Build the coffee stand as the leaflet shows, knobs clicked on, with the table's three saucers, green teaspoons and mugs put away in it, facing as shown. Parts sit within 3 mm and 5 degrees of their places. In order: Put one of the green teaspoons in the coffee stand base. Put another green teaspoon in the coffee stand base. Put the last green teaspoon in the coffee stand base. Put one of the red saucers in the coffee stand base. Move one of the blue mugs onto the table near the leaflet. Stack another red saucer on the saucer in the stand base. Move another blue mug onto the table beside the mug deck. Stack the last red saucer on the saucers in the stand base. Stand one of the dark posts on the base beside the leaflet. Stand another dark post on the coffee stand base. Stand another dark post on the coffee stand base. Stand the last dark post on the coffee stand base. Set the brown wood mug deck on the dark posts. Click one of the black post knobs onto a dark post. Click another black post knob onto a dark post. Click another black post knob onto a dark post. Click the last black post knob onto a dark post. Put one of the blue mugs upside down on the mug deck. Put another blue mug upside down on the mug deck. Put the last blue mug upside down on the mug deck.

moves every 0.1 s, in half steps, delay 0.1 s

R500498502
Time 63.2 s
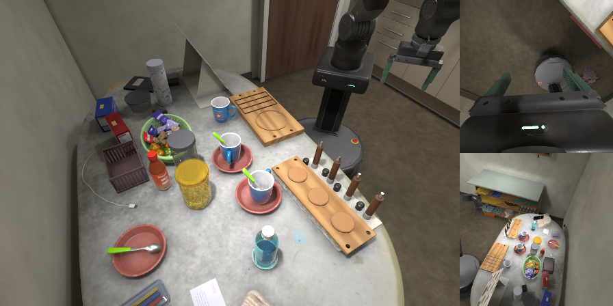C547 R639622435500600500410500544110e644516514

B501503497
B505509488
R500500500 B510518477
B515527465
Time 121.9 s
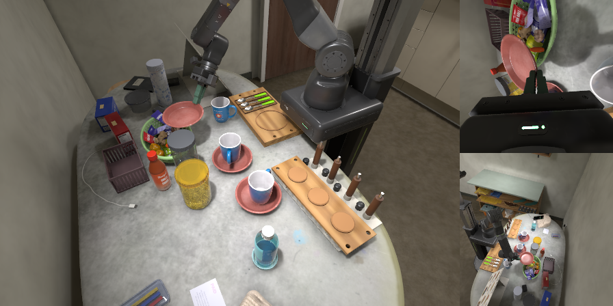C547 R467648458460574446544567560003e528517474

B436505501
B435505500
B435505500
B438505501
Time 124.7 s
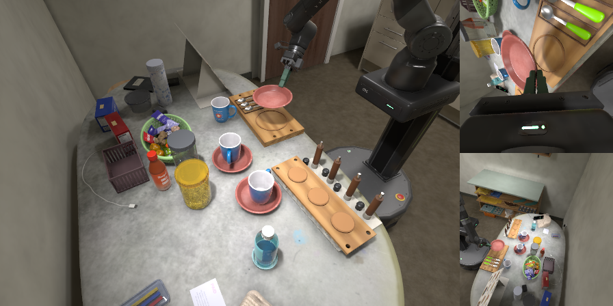C547 R548648479461574446544567560003e606518495

hold
R504516500
R506536504
R506560506
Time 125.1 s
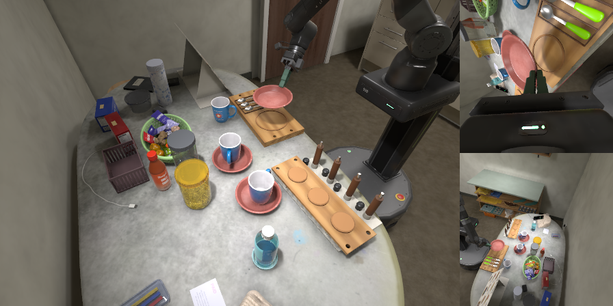C547 R549651479461574446544567560003e603520497

R506574506500500502500
R506568504
R506550502
R504526500
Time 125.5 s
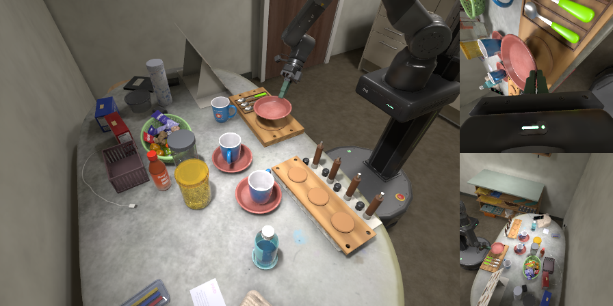C547 R549665481460574446543567560003e593531502

hold
hold
R504498500
R502502500
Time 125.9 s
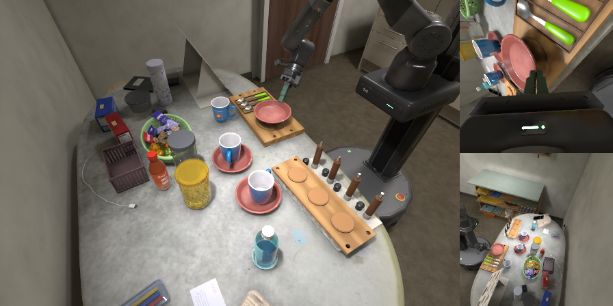C547 R550668481460574446543567560003e592532502

R502512498
R502522498498500502500
R502526498
R502524500498500502500
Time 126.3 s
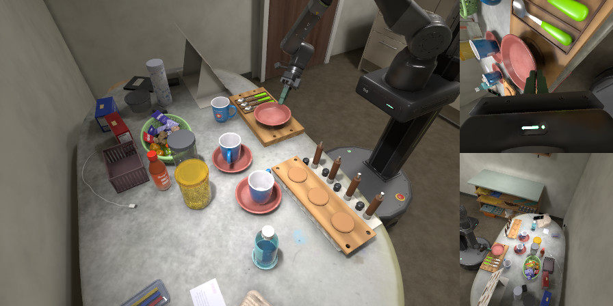C547 R549672480460573445543568559003e589536504

R502518498
R502514498500502500511
hold
R502500500
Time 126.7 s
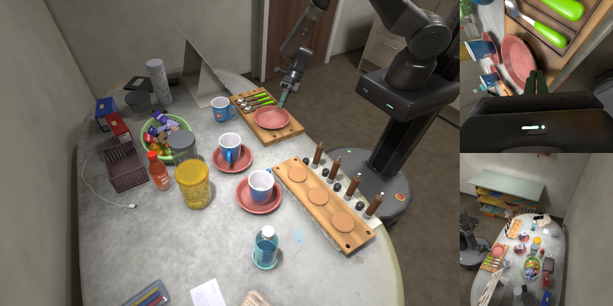C547 R549676480459573445543568559003e587539505

hold
hold
hold
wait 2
R511480509
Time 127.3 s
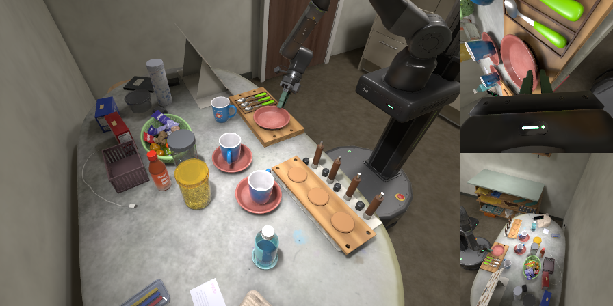C547 R549676480459573445543568559014e587539505

R513458515500502498500
R493442492501508488500
R467436460504516480500
R453442443506520477500
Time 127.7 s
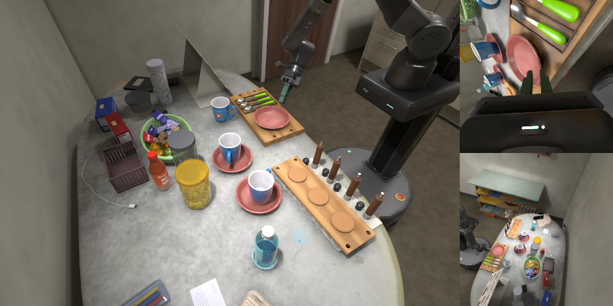C547 R549666480461576447550565557014e594528497

R451452442508520477540
R451462444508520477540
R453470442506522477540
R451476442506524477540
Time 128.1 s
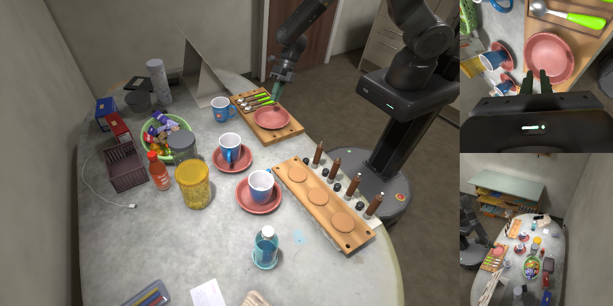C547 R537656467468585457569551551014e598523479

R451480440508524479540
R449486436510526479540
R444488432510528479540
R438490429512532477526
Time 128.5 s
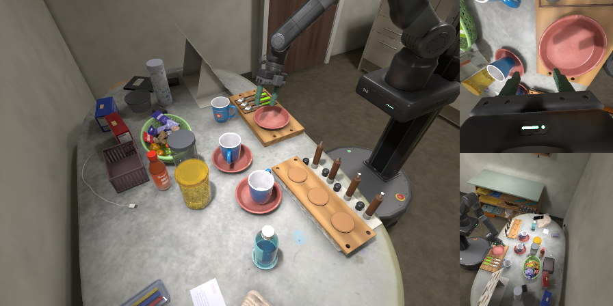C547 R526653453477592468585535540090e596526465

R436490423514534477500
R433490419516536477500
R431492419516536479500
R436494427515534483500
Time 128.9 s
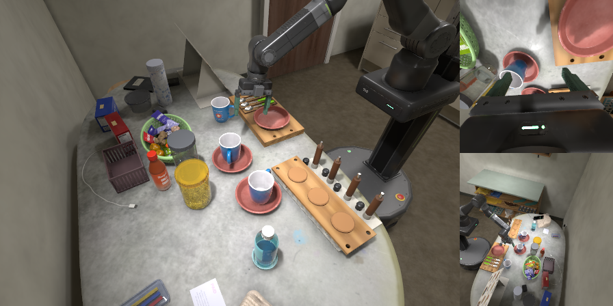C547 R510651436488598484597515519106e589538450

R445494434515530487500
R453500442513526489500
R460508449511522489500
R471520466509516493500
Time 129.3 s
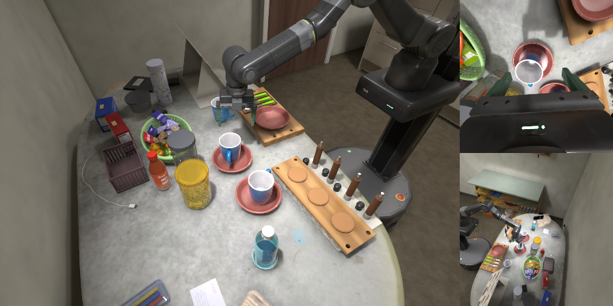C547 R498651422497600496600502498106e582556440

R482528481506510498500
R493518492
hold
hold
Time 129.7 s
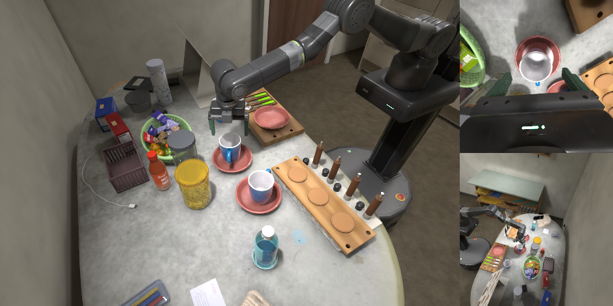C547 R494655418500600500600500492106e579563437

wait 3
R502498502
R500498502
hold
hold
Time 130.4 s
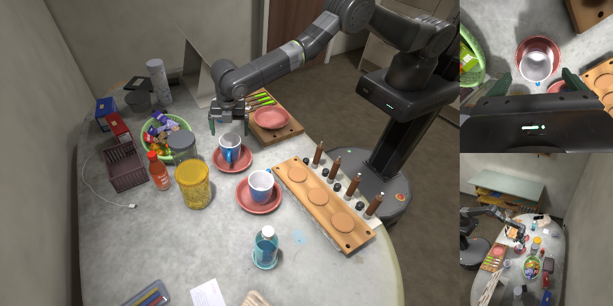C547 R494655418500600500600500492106e579563437

hold
R502520502
R502544500
R502558500
